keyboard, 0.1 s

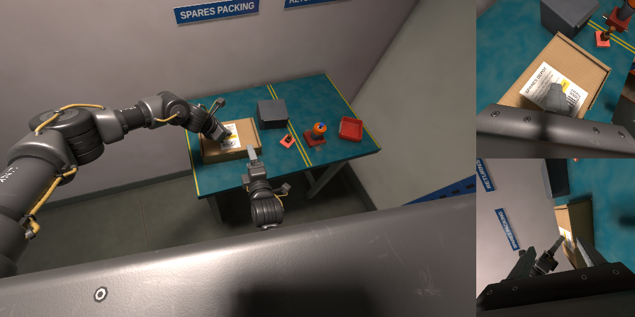R 40 609 346, -17 24 95, 5 97 -24, 80. L -38 657 484, 47 82 33, 58 0 -81, 0. Base. Camera 742, 0 87 49, 100 0 0

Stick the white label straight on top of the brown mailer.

L> d2 r4 s8
